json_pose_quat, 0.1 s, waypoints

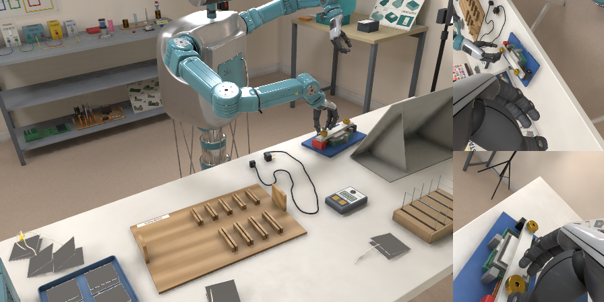R 548 -58 90, 0 1 -100, 49 87 0, 34, tips 15 22 125, 24 72 125, 7 71 125. L 496 368 271, 61 29 -73, 0 93 36, 22, tips 15 -28 124, 24 -65 125, 7 -66 125. Base. Camera 959 -1382 785, -47 73 -50, 86 51 -6
{"right": {"position": [0.548, -0.058, 0.090], "rotation": [0.002, -0.252, -0.968, -0.003], "gripper": 0.034, "thumb": [0.015, 0.022, 0.125], "index": [0.024, 0.072, 0.125], "middle": [0.007, 0.071, 0.125]}, "left": {"position": [0.496, 0.368, 0.271], "rotation": [0.319, 0.060, 0.929, 0.175], "gripper": 0.022, "thumb": [0.015, -0.028, 0.124], "index": [0.024, -0.065, 0.125], "middle": [0.007, -0.066, 0.125]}, "base": [0.000, 0.000, 0.000]}

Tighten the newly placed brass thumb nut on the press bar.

{"right": {"position": [0.548, -0.058, 0.076], "rotation": [0.002, -0.249, -0.969, -0.003], "gripper": 0.035, "thumb": [0.015, 0.022, 0.124]}, "left": {"rotation": [0.319, 0.062, 0.929, 0.176], "thumb": [0.015, -0.029, 0.124], "middle": [0.007, -0.065, 0.125]}}
